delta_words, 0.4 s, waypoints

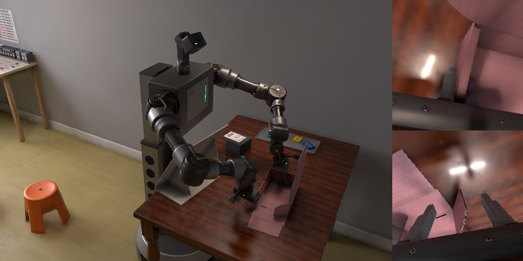R 248 1132 1294, 15 94 31, -81 -6 59, 80. L 485 1161 1502, 35 92 -16, -42 0 -91, 10. Base. Camera 1184, 0 50 87, 100 -1 0

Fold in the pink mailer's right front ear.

R right 35 up 1 near 18 tipaway 0 L right 2 down 8 near 1 tipnear 1 tipright 1 close 1 B500500500
